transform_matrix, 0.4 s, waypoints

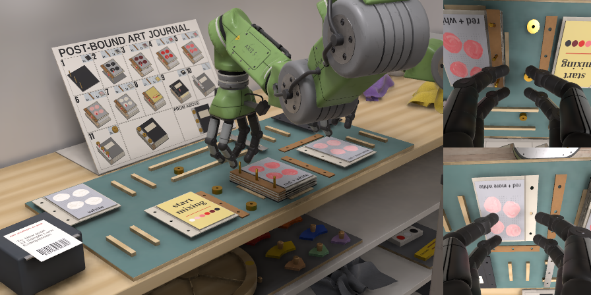R 397 -200 88, 0 0 -100, 0 100 0, 49, tips 19 -33 147, 18 33 147, -18 32 147, -18 -32 147. L 418 83 89, 0 0 -100, 1 100 0, 21, tips 18 18 146, 18 -19 147, -18 -18 147, -18 18 147. Base. Camera -496 939 626, 69 -62 -38, -67 -74 -2
right matrix: -1.000 0.004 0.002 0.397 0.004 1.000 -0.003 -0.200 -0.002 -0.003 -1.000 0.088; gripper: 0.049; thumb: 0.019 -0.033 0.147; index: 0.018 0.033 0.147; middle: -0.018 0.032 0.147; ring: -0.018 -0.032 0.147
left matrix: -1.000 0.005 0.001 0.418 0.005 1.000 -0.004 0.083 -0.001 -0.004 -1.000 0.089; gripper: 0.021; thumb: 0.018 0.018 0.146; index: 0.018 -0.019 0.147; middle: -0.018 -0.018 0.147; ring: -0.018 0.018 0.147
base: 0.000 0.000 0.000

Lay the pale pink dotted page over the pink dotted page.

right matrix: -1.000 -0.001 0.001 0.397 -0.001 1.000 -0.001 -0.216 -0.001 -0.001 -1.000 0.088; gripper: 0.071; thumb: 0.019 -0.045 0.147; index: 0.018 0.045 0.147; middle: -0.018 0.045 0.147; ring: -0.018 -0.045 0.147
left matrix: -1.000 0.005 0.001 0.432 0.005 1.000 -0.002 0.104 -0.001 -0.002 -1.000 0.094; gripper: 0.046; thumb: 0.018 0.033 0.147; index: 0.018 -0.034 0.147; middle: -0.018 -0.033 0.147; ring: -0.018 0.033 0.147
